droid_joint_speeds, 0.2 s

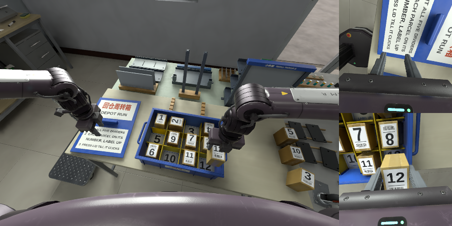R joints 102 55 -116 133 -74 -6 -3, 335 -197 978, 0 0 -100, -20 -98 0, 55. L joints -53 128 27 110 -53 10 49, 433 324 962, 0 0 -100, 100 0 0, 40. Torso joints 812. Base. Head 0 54. Camera 129 1 1513, 58 0 -81, 0 -100 0

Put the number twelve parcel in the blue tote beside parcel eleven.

[-0.08, -0.21, 0.04, 0.06, 0.03, -0.06, 0.26, 0.54, -0.03, 0.01, 0.00, -0.01, 0.02, -0.02, 0.00, 0.64, 0.010, 0.000, 0.000, 0.00, 0.00, 0.00]
